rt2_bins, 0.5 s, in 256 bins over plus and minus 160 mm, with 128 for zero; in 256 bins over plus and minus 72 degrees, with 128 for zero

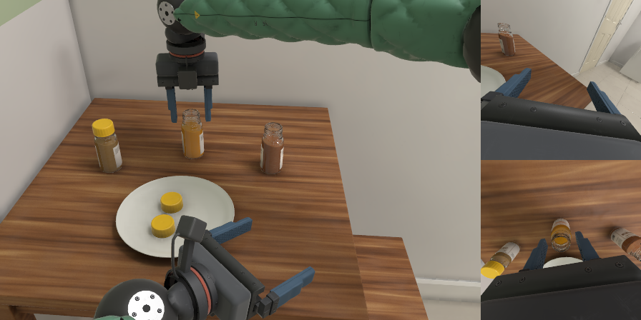R 1084 -331 845, 0 0 -100, -59 -81 0, 55. L 740 -220 824, 0 -98 -17, -100 0 0, 110. Camera 472 75 1266, 61 -53 -59, -66 -76 1

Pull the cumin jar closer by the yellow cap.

0 141 157 166 127 119 146 92 128 128 128 128 128 128 0
